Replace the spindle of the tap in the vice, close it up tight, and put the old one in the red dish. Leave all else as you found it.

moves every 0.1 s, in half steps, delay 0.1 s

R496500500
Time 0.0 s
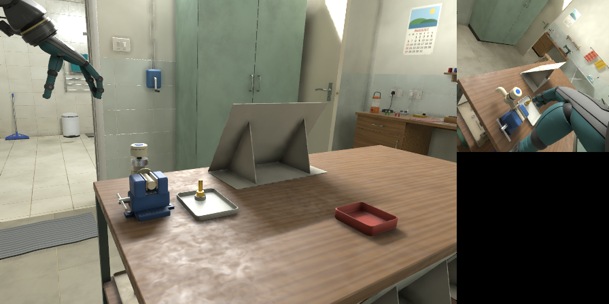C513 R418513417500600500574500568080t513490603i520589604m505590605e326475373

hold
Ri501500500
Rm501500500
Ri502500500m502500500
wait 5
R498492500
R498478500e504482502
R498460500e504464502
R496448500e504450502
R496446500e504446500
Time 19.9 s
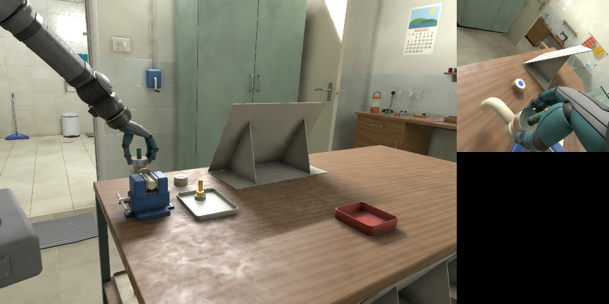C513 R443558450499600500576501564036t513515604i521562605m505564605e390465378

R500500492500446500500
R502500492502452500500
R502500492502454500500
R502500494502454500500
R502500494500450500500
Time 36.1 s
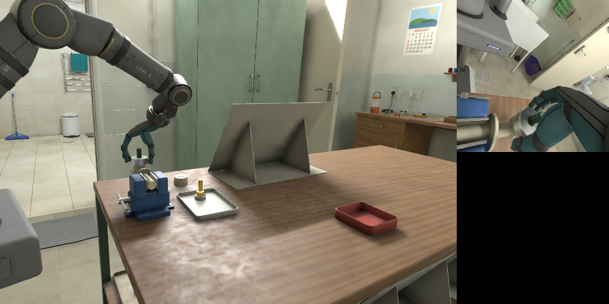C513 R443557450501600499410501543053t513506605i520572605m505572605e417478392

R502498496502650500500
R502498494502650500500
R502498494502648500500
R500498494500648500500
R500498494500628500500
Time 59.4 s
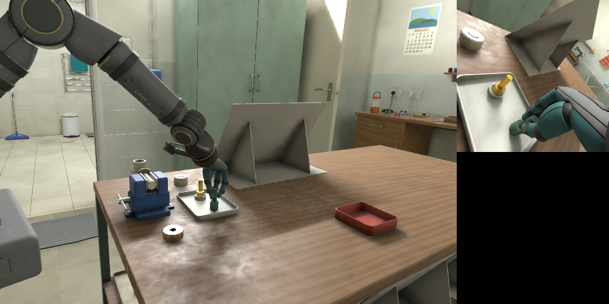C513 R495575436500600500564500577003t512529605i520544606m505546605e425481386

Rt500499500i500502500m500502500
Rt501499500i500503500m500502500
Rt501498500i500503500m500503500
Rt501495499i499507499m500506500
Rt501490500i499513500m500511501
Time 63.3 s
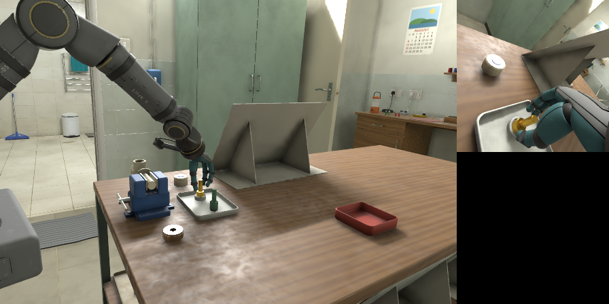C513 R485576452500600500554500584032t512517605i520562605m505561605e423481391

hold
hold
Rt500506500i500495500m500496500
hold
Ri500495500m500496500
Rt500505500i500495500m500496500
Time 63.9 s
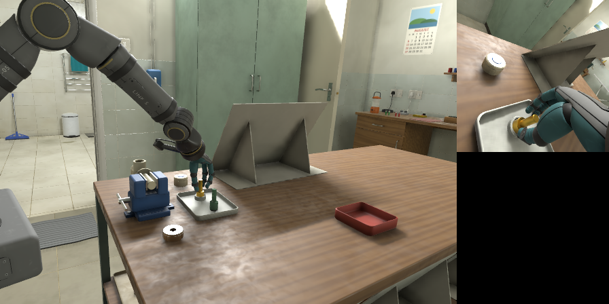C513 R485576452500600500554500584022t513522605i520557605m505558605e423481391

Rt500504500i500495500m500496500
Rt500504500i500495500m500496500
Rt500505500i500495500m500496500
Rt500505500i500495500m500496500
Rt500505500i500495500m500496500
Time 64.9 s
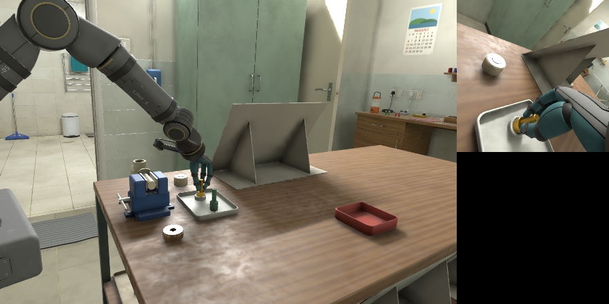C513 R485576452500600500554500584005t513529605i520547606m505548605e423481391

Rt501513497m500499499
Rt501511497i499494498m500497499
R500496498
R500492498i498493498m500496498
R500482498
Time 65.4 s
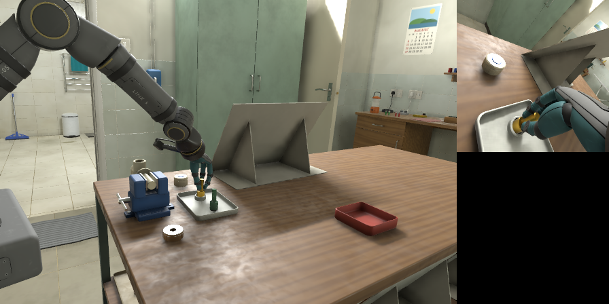C513 R485575452500600500554500584004t512532605i521547606m505549605e422481391

R500472496
R496450496502494502500
R494422496500486500500m500496498
R480398497500476500500t502511497i499492497m500495498
R458386495500468500500t502512496
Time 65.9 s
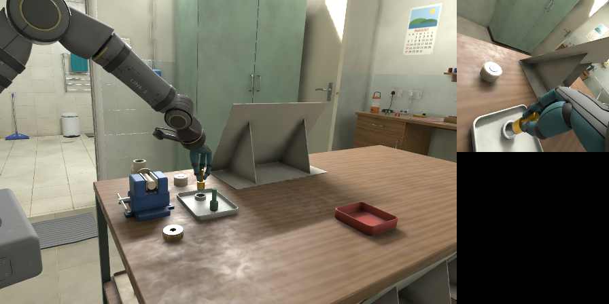C513 R483562452500600500546500589003t512531605i521547606m505548605e418477389

R432392492500462500500i498492497
R404410492500460500500
R384428491500462502500
R372444491500464502500
R368454491500466502500
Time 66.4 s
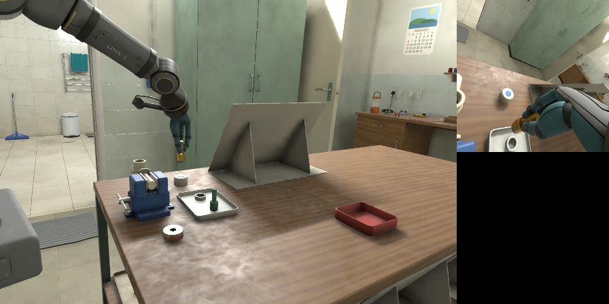C513 R466546451500600500524499597003t512532605i521546606m505549605e405468381

R370462489500466502500
R388468489500470500500
R414476492500478500500
R444484495500486502500
R470492495498492502500
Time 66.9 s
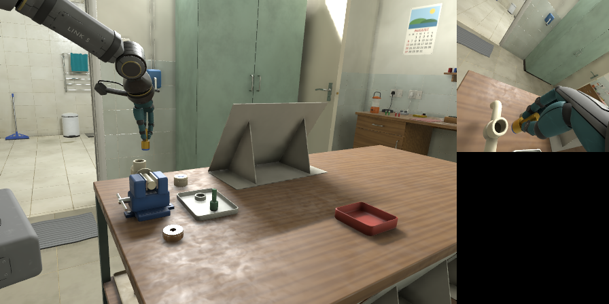C513 R444540450500600501506499600003t512532605i520546606m505549605e393464373

hold
R496498498
hold
hold
R498506498
R498514496
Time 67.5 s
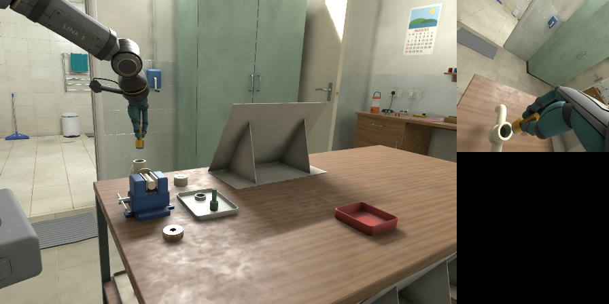C513 R443540450500600500505500600003t512532605i520546606m505549605e393464373

R498528496
R498538498m500494497
R498540498
R498536498
R498532496
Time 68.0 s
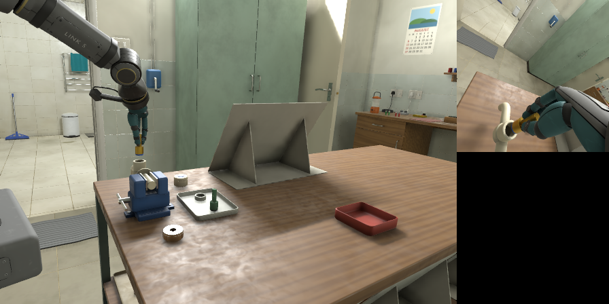C513 R443546450500600500505500600003t512532605i520546606m506549605e395465375

R500528496
R500528496
R500528494502500500500
R500524494
R500518496
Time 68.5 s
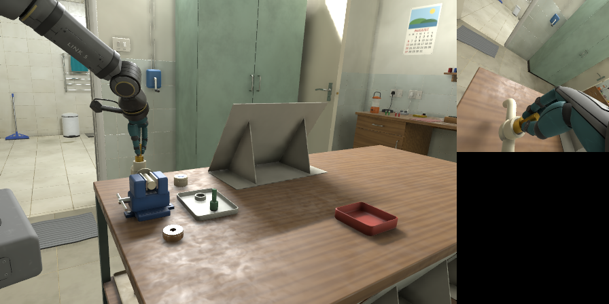C513 R443553450500600500505500600003t512532605i520546606m506549605e397465376

hold
hold
hold
hold
Rt502506499i499497499m500497499
Rt500501500i500500501m500500501
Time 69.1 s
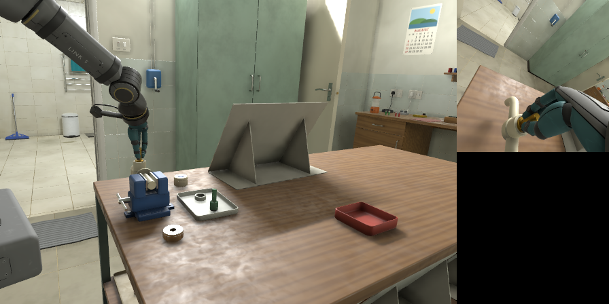C513 R443554450500600500505500600003t512531605i520546606m506548605e397465377

Rt500499500i500501500m500501500
Rt500499500i500502500m500502500
Rt500498499i500502499m500503499
R500500496t500498499i500505500m500503500
Rt501492499i501512499m500508500
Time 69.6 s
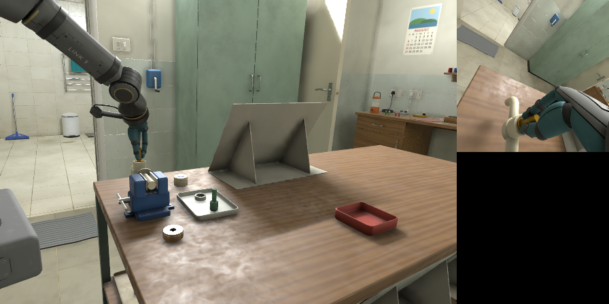C513 R443554450500600500505500600008t512528605i520547607m506551605e397465377

Rt501486499i500519496m500513500
Rt501484500i499519497m500517500
Rt500483500i499518499m500518500
Rt500486500i500514501m500514500
Rm500507500
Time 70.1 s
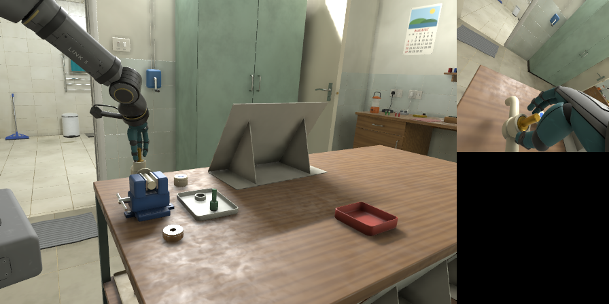C513 R443555450500600500505500600048t512510605i520570605m506571605e397465377

hold
Ri500501500
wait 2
R500492498500498500500
R500480498500496500500
R502456494500490500500
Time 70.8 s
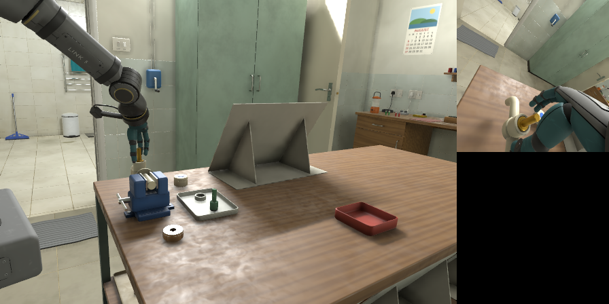C513 R443554450500600500504500600060t512503604i520576605m506575605e397465376

R506426488500482500500
R521424465500476500500
R544448431500470500500
R565482402500470500500
R575508384500468500500
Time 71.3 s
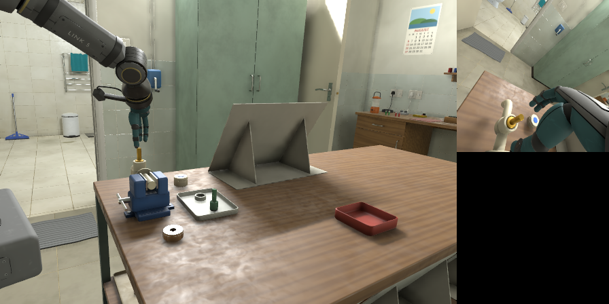C513 R448543441500600500488500599060t512503604i520576605m506575605e396465373

R579518378500470500500
R579524378500470500500
R579526378500470500500
R577532380500468500500
R571546388500468500500e580532514
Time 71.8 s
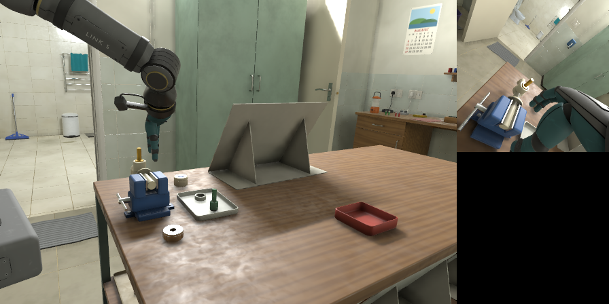C513 R464547417500600501466499594060t512503604i520576605m506575605e407468374

R563566400500466500500
R548586423498466500500
R533600447498468500500
R519594468500474500500
R508576484500482500500
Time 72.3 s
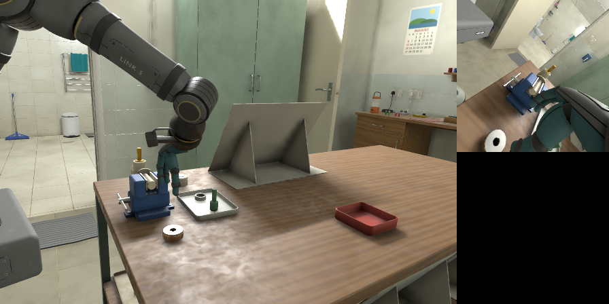C513 R473562403500600500448499585060t512503604i520576605m506575605e424477377

R504550492
R500526496
R500510496500498498500
hold
R500500498
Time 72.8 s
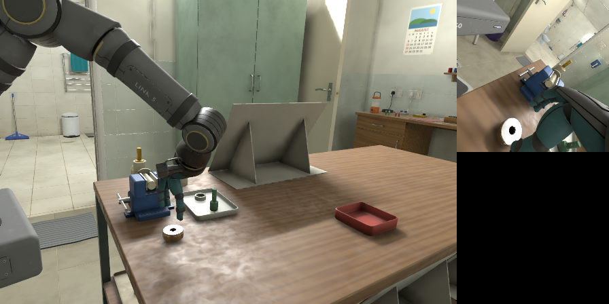C513 R474570402500600500442500582060t512503604i520576605m506575605e427479377

R500500498500500500500
hold
R500506498
R500516498
R502536498
R504552498
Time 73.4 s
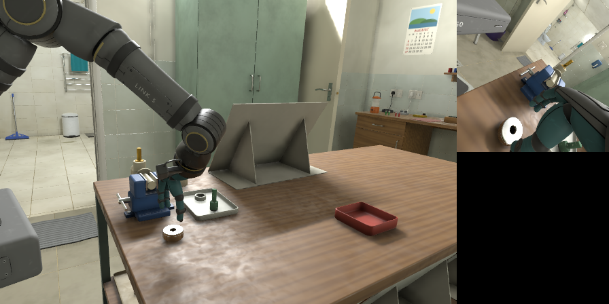C513 R474572402500600500442500582060t512503604i520576605m506575605e428480377

R504558498
R504554498
R500542498
R500528498
R500516498
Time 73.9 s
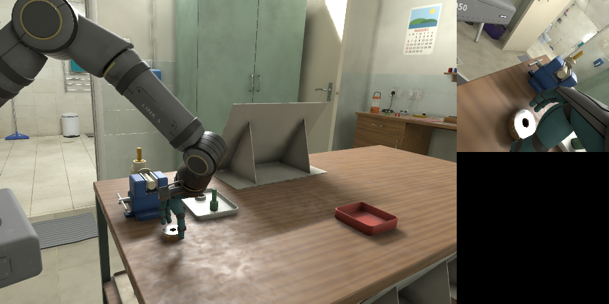C513 R474582402500600500442500582060t512503604i520576605m506575605e433485378

hold
hold
hold
hold
Rt500506500i500495500m500495500
hold
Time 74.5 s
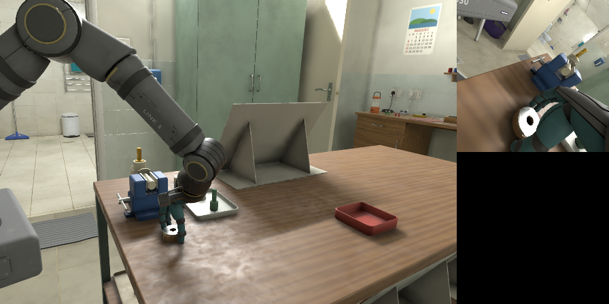C513 R475584402500600500442500582058t513503604i520575605m506575605e433486378

Rt500506500m500495500
Rt500505500i500495500m500495500
Rt500505500i500495500m500495500
Rt500505500i500495500m500495500
Rt500504500i500495500m500495500
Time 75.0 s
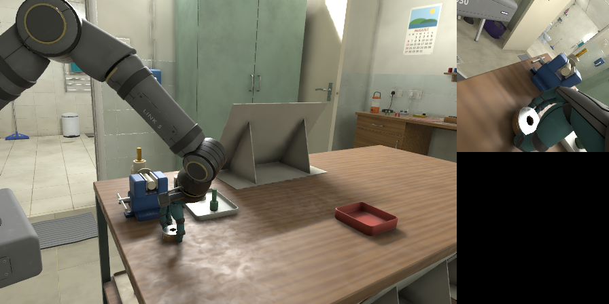C513 R475584402500600500442500582041t513512604i520566605m506566605e433486378

Rt500504500i500495500m500495500
Rt500499500i500499500m500499500
Rt500506499i500498499m500498499
Rt501513498i499495499m500495498
Rt501518497i499493499m499493498
R500494498
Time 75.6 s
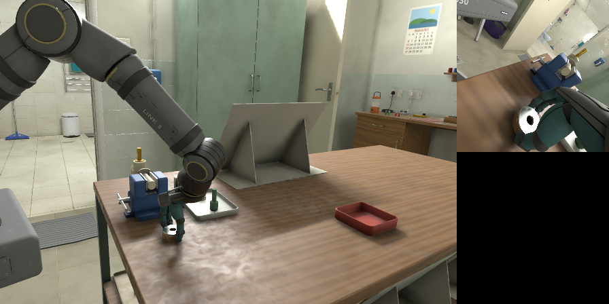C513 R475584402500600500442500582038t513514604i520565605m505564605e433486378

R500484498i499491499m500492498
R500460498500496500500t501516497m500491498
R500426496500486500500
R498394500500476500500
R494372506500468500500
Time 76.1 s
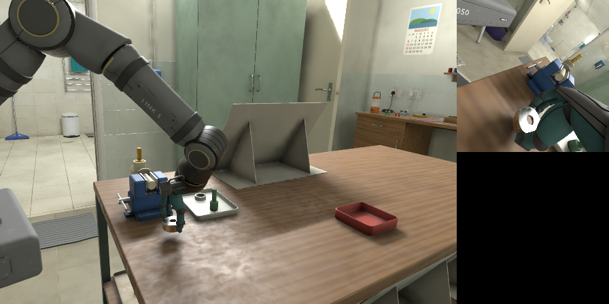C513 R474571402500600500436500577037t512514604i520564605m505564605e430482377

R481366522500462502500
R469372543500458502500
R452388567500456502500
R440410586500456500500
R429430602500458500500
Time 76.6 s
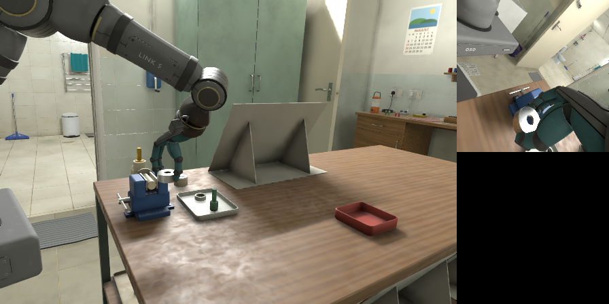C513 R468549412500600500418500557037t512514604i520564605m505564605e421475379

R425444610500460500500
R421450612500462502500
R421454614500462502500e479502543
R421454612502464502500e483508548
R423456610502464500500
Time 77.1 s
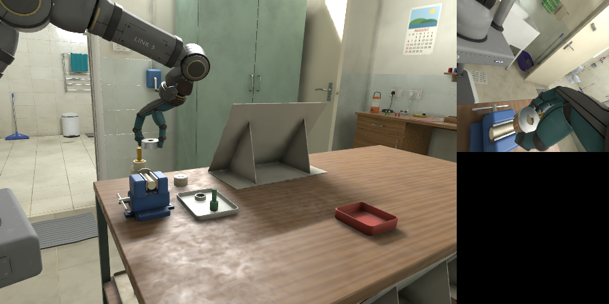C513 R453539435500600500406500533037t512514604i520564605m505564605e416474387

R434462594502468500500
R448470573500476500500
R467480547500484500500
hold
hold
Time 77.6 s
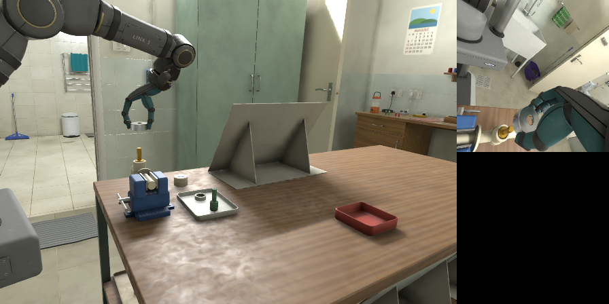C513 R443533450500600500401500517037t512514604i520564605m505564605e415477393

R498498500
hold
hold
R500506496
R500518496
R500538496
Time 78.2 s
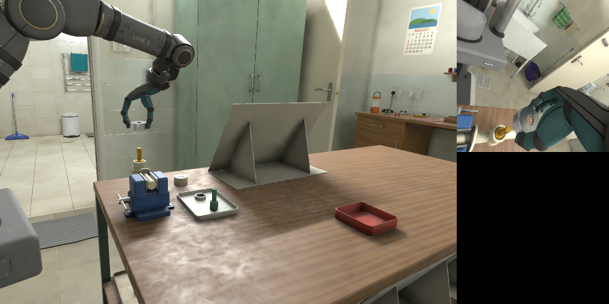C513 R443535450500600500401500517037t512514604i520564605m505564605e415477393

R498554496
R498566496
R498568496502500500500
R500558496
R500544496
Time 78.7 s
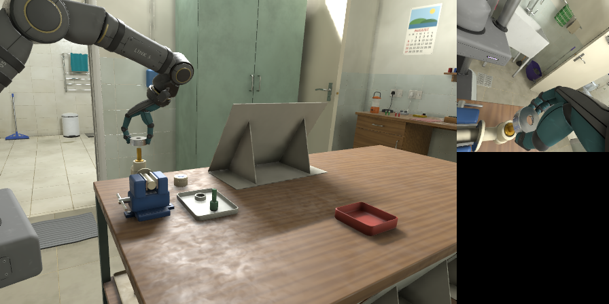C513 R443547450500600500401500517037t512514604i520564605m505564605e416479395

R500528498
R500516498
R500508498
hold
hold
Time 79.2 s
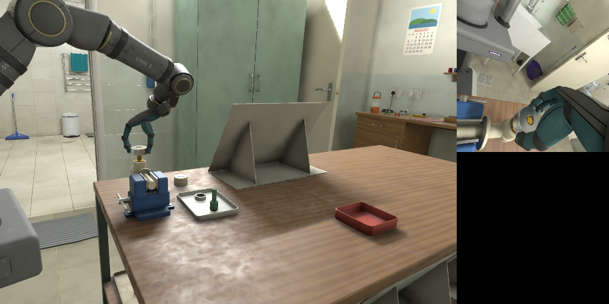C513 R443551450500600500401500517037t512514604i520564605m505564605e417479395

hold
R500500498500490500500
R500502498500476500500
R500506498500450500500
R500508498500426500500
R500512498500408500500
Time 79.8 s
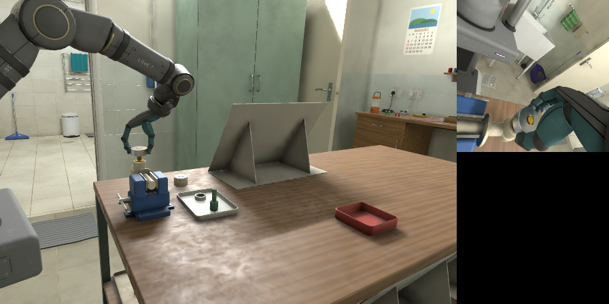C513 R443551450500600500400500500037t512514604i520564605m505564605e419483398

R500514498500398500500
R500514498500394500500
R500512498500392500500
R498512498500400500500e491520528
R498514496498408500500e520520503
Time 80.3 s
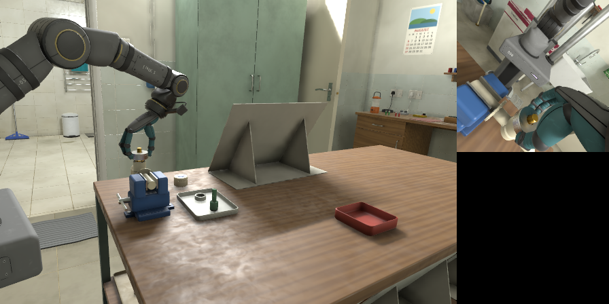C513 R443555450500600501430500429037t512514604i520564605m505564605e419489406

R498512498498420500500e546526483
R502510498500438500500t500516497m501492499e557530475
R502506500502456498500e547528479
R502506500
hold
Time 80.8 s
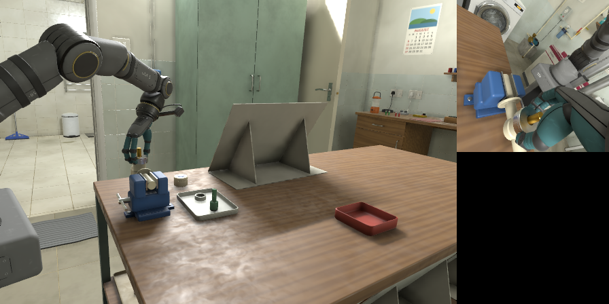C513 R443557450499600499464499407037t511514604i520564605m506564606e427494402

hold
hold
R502502498502500500500
hold
Rt502516497m500491497
R500502500500502500500t503518497i499490498m500490497
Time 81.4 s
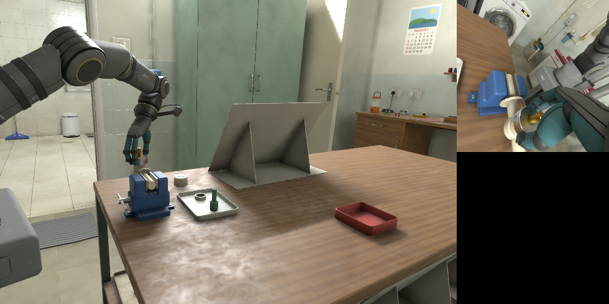C513 R443557450500600500466500406037t512515604i520564605m506564605e428494402

R502502500500522500500t504527493i498485497m499486496
R502502498500550500500t504530491i498483496m499484495
R502502498502586500500
R500502498500614500500
R500502496500634500500
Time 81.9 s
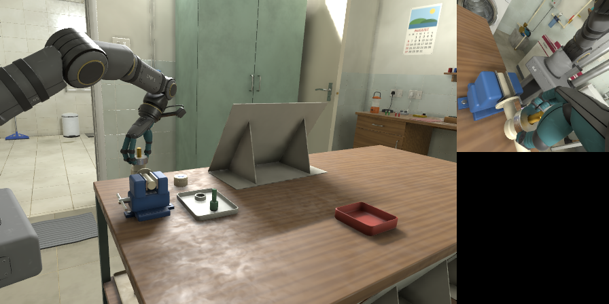C513 R443557450500600500434500425036t512516604i520564605m505564605e430495400

R500502496500642500500
R500502498500646500500
R500502498500648502500
R500502498500648502500
R498502496500648502500
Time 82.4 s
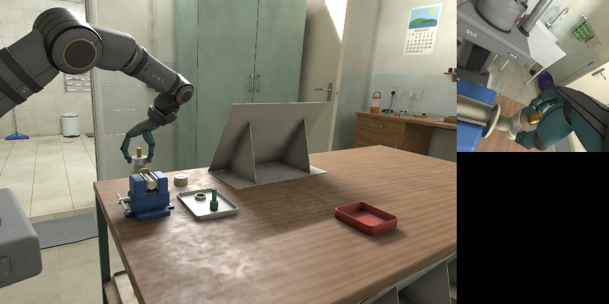C513 R443557450501600500401501514036t513515605i520564605m505563605e431486385

R498502498500648502500
R498502498500648502500
R500502496502648502500
R500502496502648502500t504532490i498487497m500488496
R500502496500648502500
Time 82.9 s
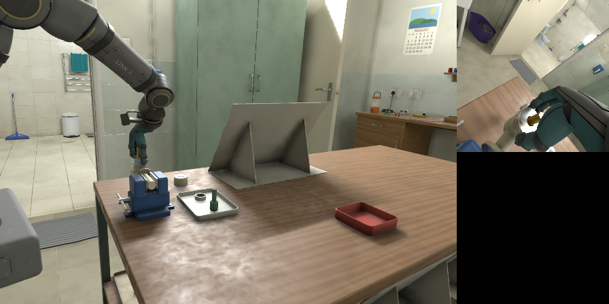C513 R443557450500600500459500591036t511513604i520562605m505562605e415471374

R500502496500646502500
R500502496500624500500
R500502496502594500500
R498502496502570500500
R498502496502556500500
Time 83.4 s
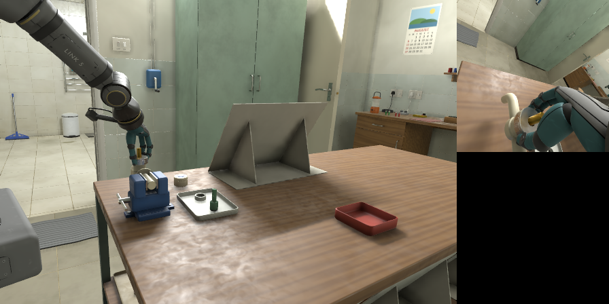C513 R443557450500600499536501593036t510514604i519563605m505563605e397465374

R498502496502552500500
R498502498502550500500
R498502498502552500500t507531491i498485497m500486496
R498502498502552500500
R498502498502554500500
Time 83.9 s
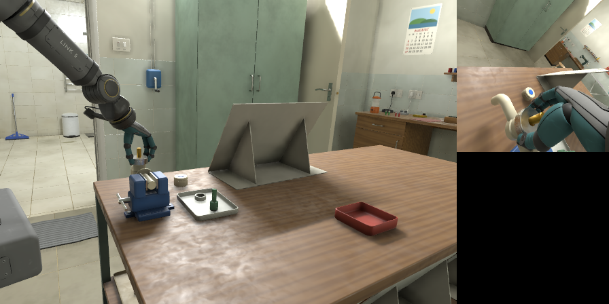C513 R443558450500600499566501575036t509515604i519563605m505564605e393464375

R500502498502556500500
R500502498502556500500t509530490m500484495
R500502498502568500500
R500502500502596500500e505512546
R500502500500622500500
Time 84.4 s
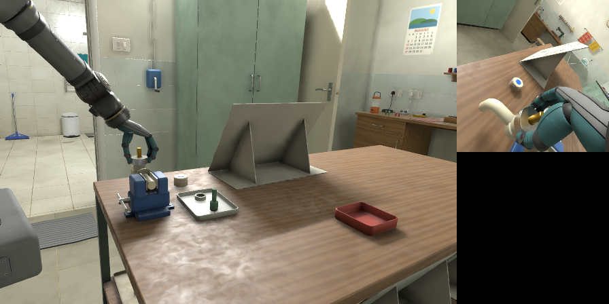C513 R443558450499600500592501540036t513515604i519564605m504564605e393465379

R500500502500638500500
R500502502500644498500
R500502502500646498500
R500502500500646498500
R500502500500646500500t505531490
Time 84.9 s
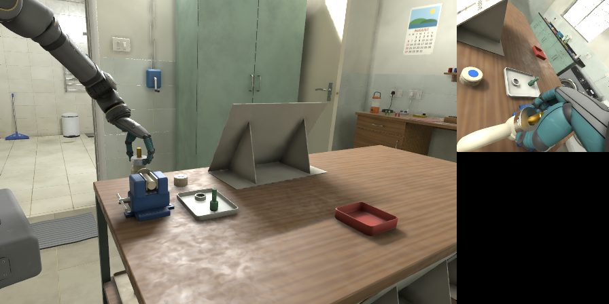C513 R443558450500600500579500438036t513515604i519564605m504563605e398472396

R500502500500646500500
R500502500500646500500
R500502500500646500500
R500502500500646500500
R502502500500636500500t504530491m501485496
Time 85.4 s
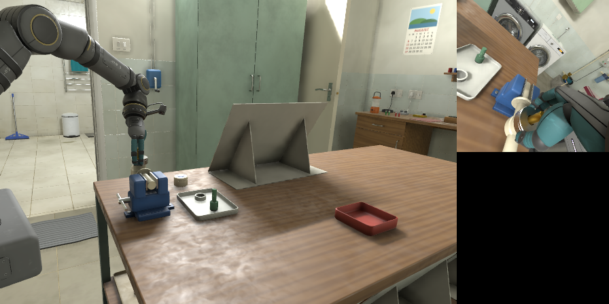C513 R443558450500600500499500400036t513515604i519564605m504563605e406485410

R502502498500618502500e519544531
R502504496500602502500e481542544
R500502498500588500500e453546555
R502500500502562498500e453542547
R502500502502536498500
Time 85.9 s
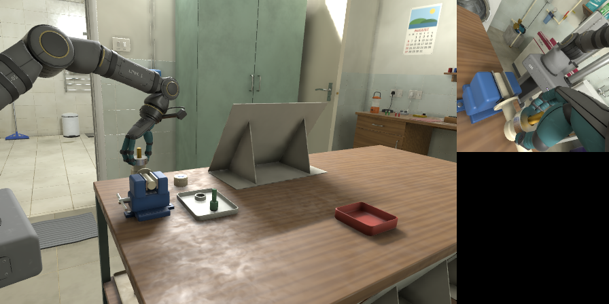C513 R443558450499600499435499424036t513514604i519563605m505563605e404494418

Rt504532490m500487496
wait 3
Rt502518497i499491499m500492498
Rt500502500i500499500m500499500
Rt500499500i500501500m500501500
Rt500498500i500501500m500501500
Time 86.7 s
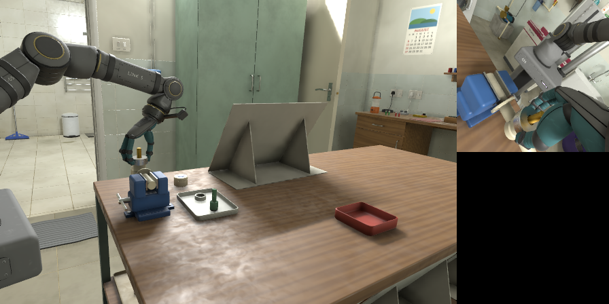C513 R443558450499600500430499428039t512513605i520565606m505565606e403495420

Rt500498500i500502500m500501500
R500500498502500498500t500498500i500502500m500502500
Rt500493500i500507500m500507500
Ri500507500m500509500
Ri500504500m500506500
